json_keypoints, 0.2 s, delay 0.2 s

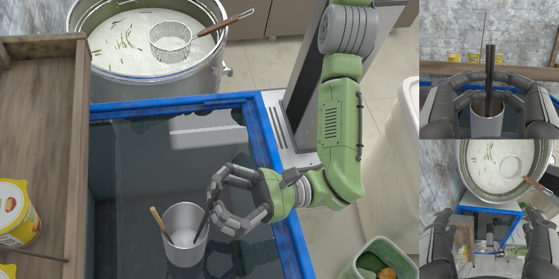R 588 -71 389, -4 31 -95, -99 -16 -1, 126, tips 18 -74 147, 18 74 147, -18 74 147, -18 -74 147. L 439 638 219, 99 7 13, 7 -100 2, 7, tips 18 11 130, 18 -12 130, -18 -12 130, -18 10 130. Camera 505 875 791, -13 -53 -84, -99 15 5
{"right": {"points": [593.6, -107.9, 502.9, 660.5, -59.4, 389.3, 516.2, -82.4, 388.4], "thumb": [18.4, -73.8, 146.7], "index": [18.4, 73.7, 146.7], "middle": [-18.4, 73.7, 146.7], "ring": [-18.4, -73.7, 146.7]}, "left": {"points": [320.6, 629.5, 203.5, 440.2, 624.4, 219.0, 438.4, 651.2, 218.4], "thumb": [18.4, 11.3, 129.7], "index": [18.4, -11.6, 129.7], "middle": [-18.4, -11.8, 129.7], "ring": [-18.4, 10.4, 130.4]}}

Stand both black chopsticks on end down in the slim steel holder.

{"right": {"points": [593.4, -108.0, 503.0, 660.3, -59.4, 389.4, 516.0, -82.4, 388.5], "middle": [-18.4, 73.6, 146.7]}, "left": {"points": [321.7, 629.3, 190.9, 441.2, 627.6, 205.8, 439.8, 647.5, 205.4], "thumb": [18.4, 4.5, 125.6], "index": [18.4, 1.3, 122.6], "middle": [-18.4, -0.6, 123.4], "ring": [-18.4, -3.2, 122.6]}}
